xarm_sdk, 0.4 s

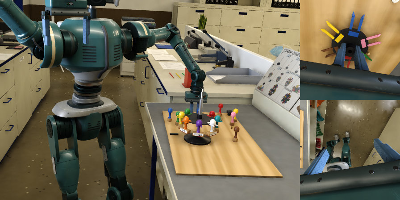R 388 -269 480, 0 0 -100, 0 -100 0, 110. L 167 528 35, 0 0 -100, -57 -82 0, 21. Base. Camera 1334 -678 621, -75 58 -30, 60 80 5
right.set_servo_cartesian([388.4, -269.1, 479.7, -180.0, 0.0, 0.0])
right.set_gripper_position(850)
left.set_servo_cartesian([167.0, 528.5, 34.7, 180.0, -0.1, -34.7])
left.set_gripper_position(160)
base.move(0.0, 0.0, 0.0)

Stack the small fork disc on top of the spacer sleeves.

left.set_servo_cartesian([180.0, 517.8, 97.5, 179.8, 0.3, -40.8])
left.set_gripper_position(0)
base.move(-0.1, 0.0, 0.0)
